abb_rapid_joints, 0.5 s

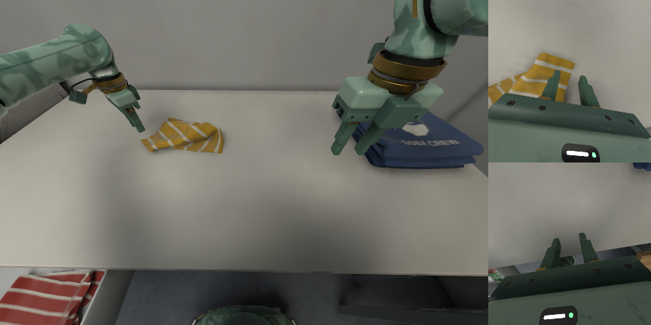R joints 140 49 -101 119 153 -113 -75, 447 -200 975, -2 0 -100, 1 -100 0, 36. L joints 113 41 -95 62 132 -112 15, 657 347 867, -2 -1 -100, 67 74 -2, 36. Torso joints 168. Base. Head 0 50. Camera 226 0 1194, 64 0 -77, 0 -100 0
T_ROB_R: MoveAbsJ [139.9,48.9,-101.2,119.2,152.9,-112.7,-74.9], vmax, fine, tool0;
T_ROB_R: g_MoveTo 36.0;
T_ROB_L: MoveAbsJ [113.3,40.9,-95.3,62.0,131.8,-111.9,15.5], vmax, fine, tool0;
T_ROB_L: g_MoveTo 35.8;
Set_torso [167.9];
Set_base [0.0,0.0,0.0];
Set_head [0.0,50.0];

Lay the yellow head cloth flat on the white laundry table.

T_ROB_L: MoveAbsJ [112.3,40.9,-95.0,61.8,130.3,-110.4,14.5], vmax, fine, tool0;
Set_base [0.1,-0.1,0.0];
Set_head [-0.1,50.0];
